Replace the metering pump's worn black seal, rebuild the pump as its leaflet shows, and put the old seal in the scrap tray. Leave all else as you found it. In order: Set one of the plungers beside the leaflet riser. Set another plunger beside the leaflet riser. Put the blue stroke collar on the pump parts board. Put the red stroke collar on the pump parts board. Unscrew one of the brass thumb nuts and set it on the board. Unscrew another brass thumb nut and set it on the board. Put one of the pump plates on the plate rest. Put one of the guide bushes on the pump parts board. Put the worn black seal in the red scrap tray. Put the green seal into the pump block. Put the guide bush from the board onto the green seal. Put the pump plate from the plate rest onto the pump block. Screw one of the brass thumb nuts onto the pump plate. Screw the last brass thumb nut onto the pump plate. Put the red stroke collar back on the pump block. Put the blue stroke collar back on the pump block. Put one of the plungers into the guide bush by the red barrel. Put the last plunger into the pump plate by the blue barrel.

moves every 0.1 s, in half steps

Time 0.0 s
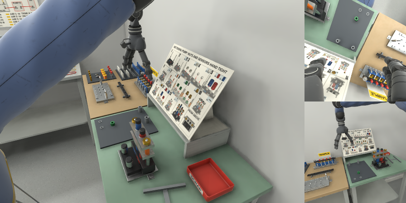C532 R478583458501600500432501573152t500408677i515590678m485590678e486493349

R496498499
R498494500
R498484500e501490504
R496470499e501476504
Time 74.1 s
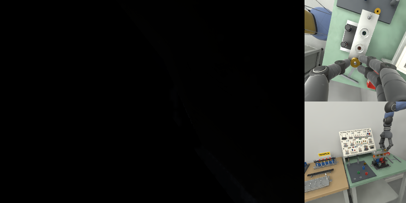C532 R493603357500600500581500559019t500475677i515518678m485516678e509493254

R496498499500484500500t500505499i500498499m500498499
R496498499500456500500t500512496i500493497m500492497e499500496
R496498499500432500500t500514495i500491496m500489496
R498496502500416498500t500514495i500490496m500489496e499498496
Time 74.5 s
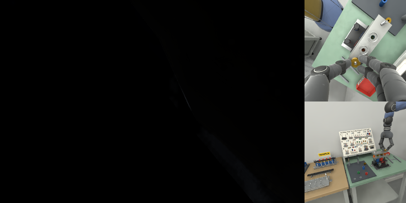C532 R493603357500600500552500585016t500478676i515517678m485515678e509492254

R498496502500408498500t500515494i500488495m500488495
R496496501500406500500t500516493i500487495m500487495e499500496
R496496501500406500500t500517493i500487495
R496496501502408500500e497500493
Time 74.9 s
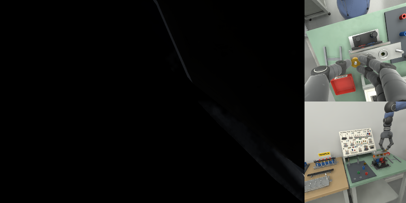C532 R493603357500600500483500599014t500478676i515516677m485514677e509491254

R496496501502408500500
R494496499500406498500e499502494
R494498499500406498500
R494498499500406500500e499500494
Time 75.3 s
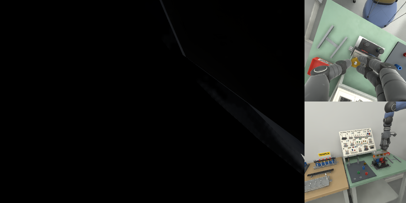C532 R493603357500600500422500563014t500479676i515516677m485514678e509491254

R494498499500406500500
R494498499500406500500e499500494
R496498499500406500500
R496498497500406500500e499504494
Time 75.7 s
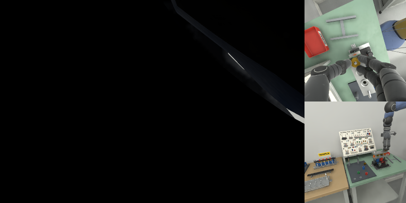C532 R493603357500600500400500496014t500479676i515516677m485514678e508489254

R496498497500408500500
R496498497500408500500e499502494
R496498497502406500500e495496493
R496498497502406500500
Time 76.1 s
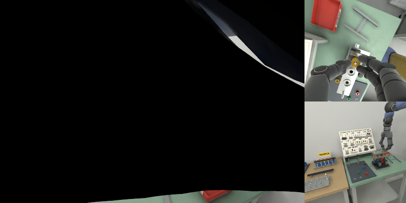C532 R492603357500600501428500431014t500479676i515516677m485514678e508488254

R496498497500406498500
R498498498500406498500e499500496
R498498498500406500500
R498498498500406500500e498500498
